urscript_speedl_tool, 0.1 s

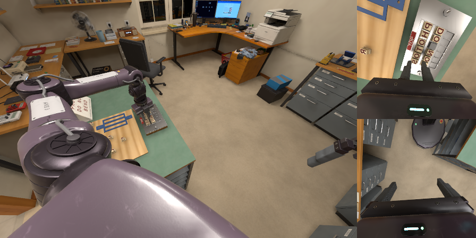R 369 281 68, 0 100 0, -82 0 58, 110. L -204 568 491, 0 100 1, 74 -1 67, 26. Base. Head 35 50. Camera 661, 0 77 64, 100 0 0

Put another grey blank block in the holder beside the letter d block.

speedl(in_tool([0.004, 0.002, -0.002, 0.00, 0.00, 0.00]), a=5) # right
rq_move(0) # right
speedl(in_tool([0.034, -0.276, 0.015, 0.00, 0.02, -1.95]), a=5) # left
rq_move(195) # left
set_base([0.000, 0.000, 0.00])
set_head([0.00, 0.00])
